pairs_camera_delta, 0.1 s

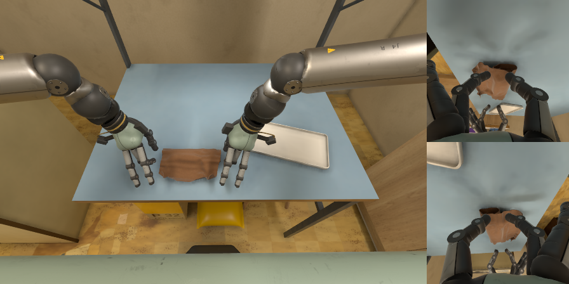R 43 37 606, -33 55 77, 0 82 -58, 26, tips 0 -22 145, 23 102 129, 0 21 146, -23 103 129. L -189 35 603, 34 54 77, -1 -82 57, 26, tips 0 23 145, 23 -102 129, 0 -21 147, -23 -103 129. Base. Camera 572, 0 -57 -82

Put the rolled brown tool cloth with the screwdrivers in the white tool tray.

R: position x=-12 y=+4 z=-1 rotation rx=+0.0 ry=+5.1 rz=-3.7 grip=+1 thumb thumb_x=+0 thumb_y=+0 thumb_z=+0 index index_x=+0 index_y=-1 index_z=+1 middle middle_x=+0 middle_y=+0 middle_z=+0 ring ring_x=+0 ring_y=+0 ring_z=+0 | L: position x=+12 y=+6 z=+0 rotation rx=+0.0 ry=-5.2 rz=+3.5 grip=+1 thumb thumb_x=+0 thumb_y=+1 thumb_z=+0 index index_x=+0 index_y=+0 index_z=+0 middle middle_x=+0 middle_y=-1 middle_z=+0 ring ring_x=+0 ring_y=-1 ring_z=+0 | base forward=+0 left=+0 turn_left=+0.0
